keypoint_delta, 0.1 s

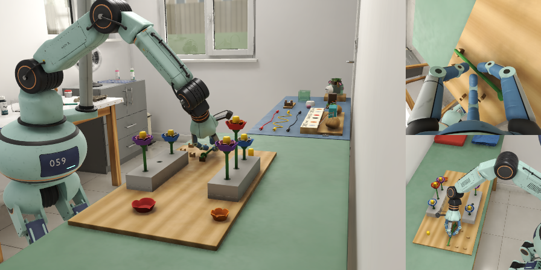R 17 362 1277, 20 81 55, -29 59 -76, 18, tips 0 -18 145, 15 8 145, -14 8 145. Base. Camera 406, -1 25 97, 100 3 0

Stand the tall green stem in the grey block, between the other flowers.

R501508504503496506499505495t500497502i502502501m496502502
